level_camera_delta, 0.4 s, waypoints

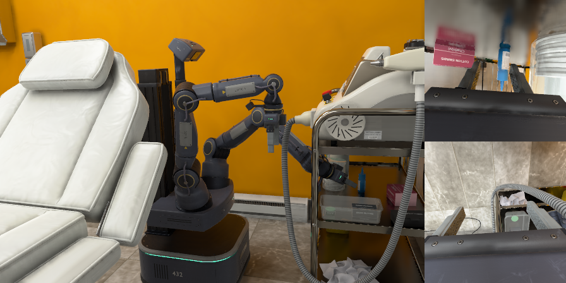R 209 307 1300, 0 100 0, 31 0 95, 110. L 564 537 1503, 80 53 29, -34 0 94, 52. Camera 1050, -1 21 98, 100 5 0

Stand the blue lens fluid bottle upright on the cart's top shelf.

R500500500500500500500 L571525549500458500500
